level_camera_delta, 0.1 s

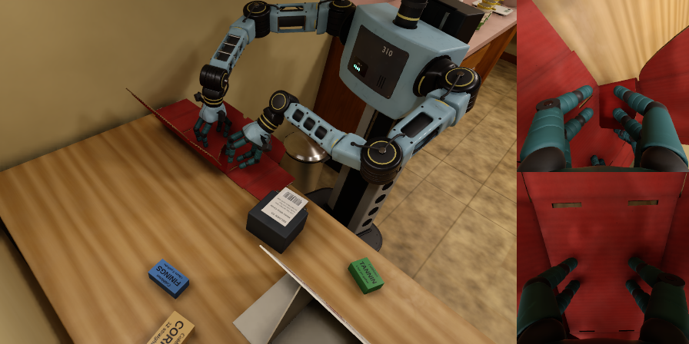R -72 744 915, 0 100 0, 71 0 70, 68, tips 19 -42 131, 19 42 131, -19 42 131, -19 -43 131. L 12 702 766, -55 81 -21, -80 -59 -14, 27, tips 18 22 131, 19 -22 131, -19 -22 131, -19 23 131. Base. Camera 1541, 8 70 71, 99 -11 0

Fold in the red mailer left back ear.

R500509500501500500498t500501500i500499500m500500500r500496501 L528498471504512497500t500501500i500500500m500500500r500500500 B500500500
